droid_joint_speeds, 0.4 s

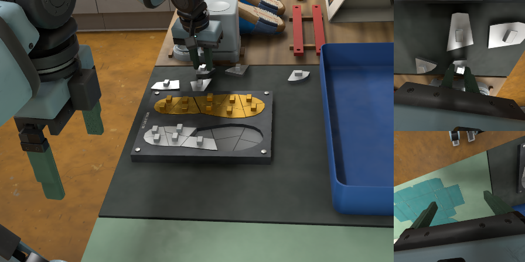R joints 145 36 -81 108 -63 105 -103, 424 -145 299, 0 0 -100, 0 100 0, 110. L joints 125 89 -105 110 76 -83 106, 403 541 27, 2 18 -98, -99 12 0, 23. Torso joints 360. Base. Camera 715 -590 695, -23 77 -60, 97 23 -9

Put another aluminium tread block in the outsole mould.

[0.00, 0.00, 0.00, 0.00, 0.00, 0.00, 0.00, 0.00, 0.00, -0.01, 0.00, 0.00, 0.00, 0.01, 0.00, 1.00, 0.000, 0.000, 0.000, 0.000]
